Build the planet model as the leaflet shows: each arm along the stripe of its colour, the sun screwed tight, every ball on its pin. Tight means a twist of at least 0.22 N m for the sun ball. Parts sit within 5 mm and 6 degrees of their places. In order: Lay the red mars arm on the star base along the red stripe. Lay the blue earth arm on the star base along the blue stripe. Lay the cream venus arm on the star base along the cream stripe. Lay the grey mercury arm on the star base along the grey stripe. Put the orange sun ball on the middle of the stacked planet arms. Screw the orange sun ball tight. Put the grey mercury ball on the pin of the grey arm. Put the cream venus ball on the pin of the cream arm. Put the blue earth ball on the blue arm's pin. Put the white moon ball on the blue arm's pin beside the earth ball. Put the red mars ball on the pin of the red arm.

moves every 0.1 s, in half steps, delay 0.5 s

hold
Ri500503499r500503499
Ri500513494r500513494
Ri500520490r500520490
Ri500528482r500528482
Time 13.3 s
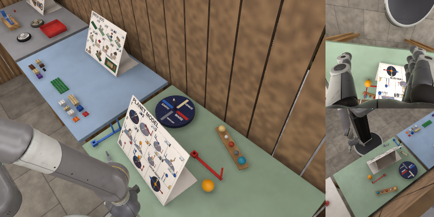C549 R453732329500600500430500572152t500408676i530590678m500590678r470590678e395583322

Ri500522485r500522485
Ri500515489r500515489
Ri500508494r500508494
hold
Rt500501500m500499500
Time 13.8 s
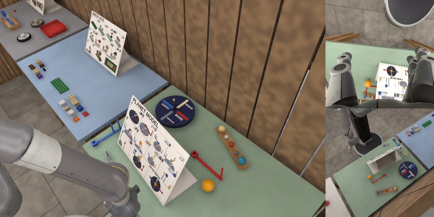C549 R453732329500600500430500572152t500408676i530609669m500590678r470609669e395583322

R502496508500504500500t500509500m500491500
R503490518500508500500t500512500m500488500
R509476538500516500500t500511500m500489500
R514462563500528500500t500503500m500501500
R517452583498536502500t500505501i500498502m500490502r500498502
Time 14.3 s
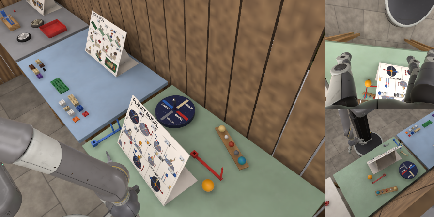C549 R453732329500600500430500572152t500407676i530624657m500590678r470624657e395583322

R520448595498542502500t500500499i500499500m500497499r500500499
R522444599500544502500t500502499m500498499
R520442599500544502500t500501499i500501499r500500499
R520444597500544502500t500509502i500501499m500487502r500500499
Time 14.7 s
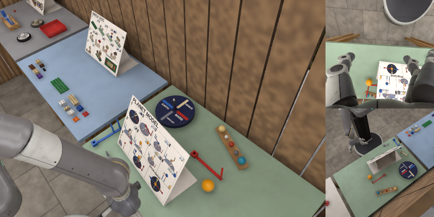C549 R454728335500600500438500578135t500419676i530625657m500578679r470625657e394581327

R522444599500542502500t500502500i500505496m500499500r500504496
R522444599500542502500t500506501i500502498m500490501r500504497
R520444599500544502500t500498499i500505496m500507499r500506494
R520444599500544502500r500505496
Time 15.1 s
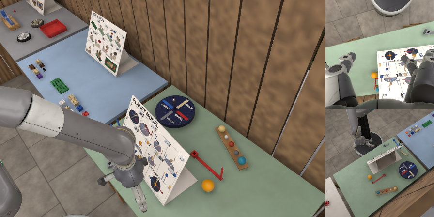C549 R459716356499600500466500594131t500421676i530620661m500575678r470621660e390579339

R522444599502544502500t500497499m500507499r500503497
R522444599502544500500i500501499r500502498
R520444597500544500500
R520442599500542502500
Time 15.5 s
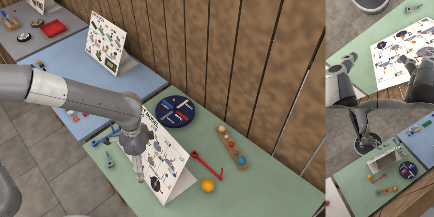C549 R463704378497600500499500600120t500425677i530621660m500569679r470620661e389579349

R522442601502542502500
R520448593502540500500
R517454583502538500500
R513464565502530500500
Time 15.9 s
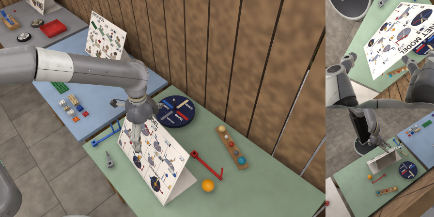C549 R468691400497600501534500594129t500423676i530625657m500575678r470624657e390583359

R510476542502518500500
R505488520502508500500
hold
R500500500
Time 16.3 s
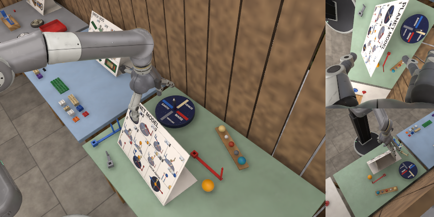C549 R472679421496600502562501578130t500423676i530625657m500576678r470625657e393590370

hold
hold
hold
hold
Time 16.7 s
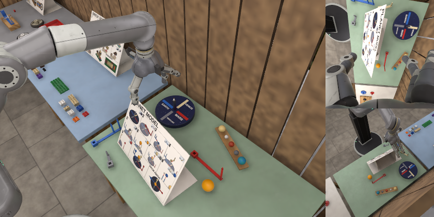C549 R474674429496600504572500570130t500423676i530625657m500576678r470625657e395594373

B500500499
B502500494
B504500485
B507500475
R504500498 B510500466
B513500457
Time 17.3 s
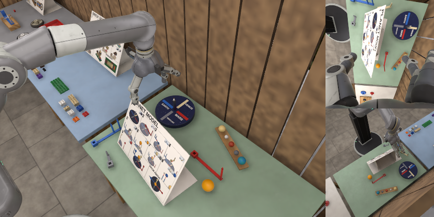C549 R474674429496600504571500570130t500423676i530625657m500576678r470625657e395594373

R502502498 B515499448
R500502496500502500500 B517499441
B518499435
R500498500 B520499430
